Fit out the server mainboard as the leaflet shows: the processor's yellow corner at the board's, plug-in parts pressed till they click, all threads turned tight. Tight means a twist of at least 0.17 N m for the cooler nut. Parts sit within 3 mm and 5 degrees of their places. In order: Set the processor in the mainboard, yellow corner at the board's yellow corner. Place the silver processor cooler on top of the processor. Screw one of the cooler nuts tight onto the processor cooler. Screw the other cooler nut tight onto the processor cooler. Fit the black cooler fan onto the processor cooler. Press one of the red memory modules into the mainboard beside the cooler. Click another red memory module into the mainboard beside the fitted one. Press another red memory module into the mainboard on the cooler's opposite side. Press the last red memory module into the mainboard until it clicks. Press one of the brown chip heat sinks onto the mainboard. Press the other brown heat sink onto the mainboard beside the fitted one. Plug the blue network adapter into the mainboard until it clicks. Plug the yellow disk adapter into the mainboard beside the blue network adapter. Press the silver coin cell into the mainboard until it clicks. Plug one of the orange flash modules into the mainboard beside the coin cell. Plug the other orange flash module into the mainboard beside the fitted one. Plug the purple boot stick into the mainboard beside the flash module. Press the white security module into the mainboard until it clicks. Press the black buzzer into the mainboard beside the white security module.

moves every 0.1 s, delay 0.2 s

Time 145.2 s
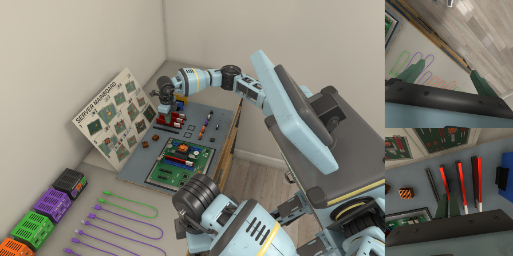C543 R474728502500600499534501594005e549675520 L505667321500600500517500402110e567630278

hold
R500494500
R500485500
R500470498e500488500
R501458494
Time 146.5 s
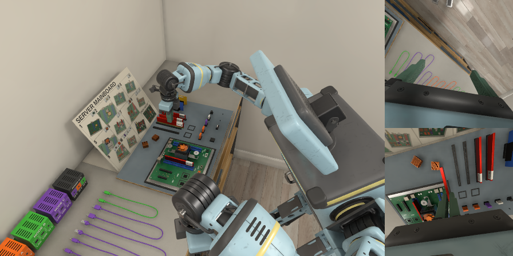C543 R479706476499600499534501594005e544668517 L505667321500600500517500402110e567630278

R513499439e478497477
R513501442
R511502451
R508509464
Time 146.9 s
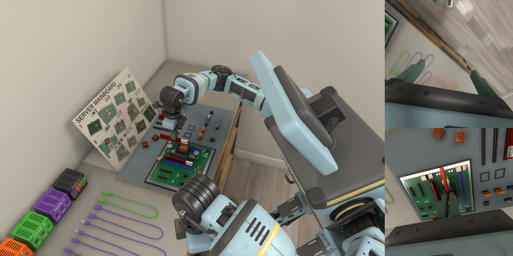C543 R485706449500600499534501594005e535668508 L505666321500600500517500402110e567630278

R505521475
R503533486
R501531494
R501522498
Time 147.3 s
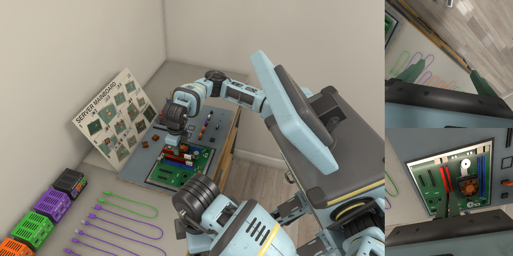C543 R488713434500600499534501594005e528669500 L505667321500600500517500402110e567630278

R500510500
R500503500
hold
hold
